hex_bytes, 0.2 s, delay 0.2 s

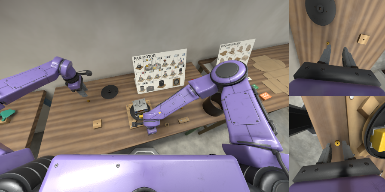R 33 676 170, 0 100 0, -25 0 97, 36. L -382 532 370, 0 100 0, 25 0 -97, 38. Base. Head 0 57. Camera 714, 0 84 54, 100 0 0

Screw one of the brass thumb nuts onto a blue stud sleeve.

8008008008008008009EE79F7D080D800800800999800800800800800
